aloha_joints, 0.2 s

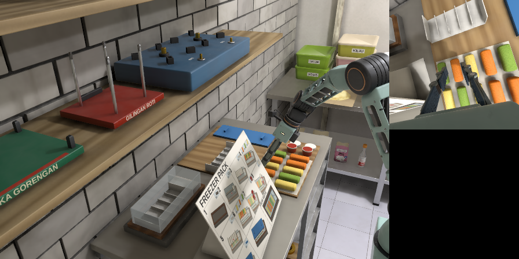R joints 19 25 -25 106 47 45 -71, 511 -257 80, 41 12 -90, 0 -99 -13, 41. Torso joints 340. Base. Camera 169 881 825, 45 -77 -46, -87 -48 -5
[0.327, 0.444, -0.430, 1.853, 0.818, 0.790, -1.235, 0.30, 0.340, 0.000, 0.000, 0.000]

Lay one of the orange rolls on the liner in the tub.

[0.335, 0.461, -0.419, 1.857, 0.836, 0.774, -1.253, 0.30, 0.340, 0.000, 0.000, 0.000]
